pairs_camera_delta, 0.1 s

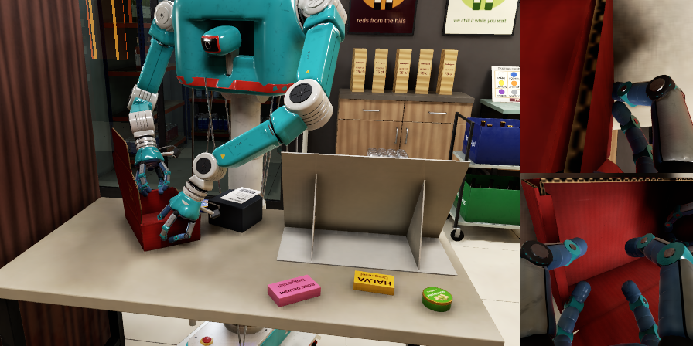R -309 49 1274, 23 95 -21, -33 -13 -94, 50, tips 0 -32 123, 31 0 123, 0 31 123, -32 0 124. L -239 164 1119, -53 84 12, 81 54 -21, 11, tips 0 13 118, 11 0 118, 0 -11 118, -15 0 119. Base. Camera 535, 1 -95 -31

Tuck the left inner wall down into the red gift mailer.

R: position x=-3 y=+12 z=+9 rotation rx=+1.0 ry=+0.8 rz=-1.5 grip=+1 thumb thumb_x=+0 thumb_y=+0 thumb_z=+0 index index_x=+1 index_y=+0 index_z=+0 middle middle_x=+0 middle_y=+0 middle_z=+0 ring ring_x=-22 ring_y=+0 ring_z=+1 | L: position x=+0 y=+9 z=+1 rotation rx=-0.8 ry=-0.5 rz=+1.1 grip=-11 thumb thumb_x=+0 thumb_y=-16 thumb_z=-12 index index_x=-26 index_y=+0 index_z=-20 middle middle_x=+0 middle_y=+26 middle_z=-20 ring ring_x=+28 ring_y=+0 ring_z=-22 | base forward=+0 left=+0 turn_left=+0.0
